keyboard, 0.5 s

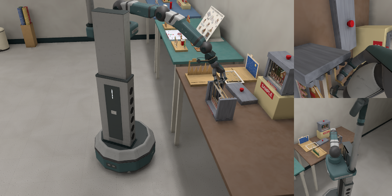R 454 810 1427, -3 75 -66, 90 31 31, 6, tips 18 35 124, 20 60 124, 2 53 119. Base. Camera 974, 0 54 84, 100 0 0

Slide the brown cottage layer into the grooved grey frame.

> r1 z15 thumb -2 2 0 index 1 -1 2 middle 3 4 3
